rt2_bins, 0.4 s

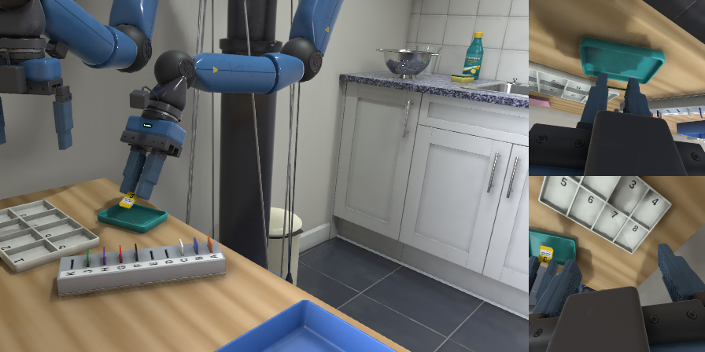R 521 -317 142, 0 0 -100, 0 -100 0, 94. L 487 -167 52, 48 -22 -85, 41 91 0, 23. Camera 1199 40 332, -95 1 -32, 0 100 5

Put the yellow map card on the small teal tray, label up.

0 128 128 128 128 128 128 0 130 129 113 128 128 128 207
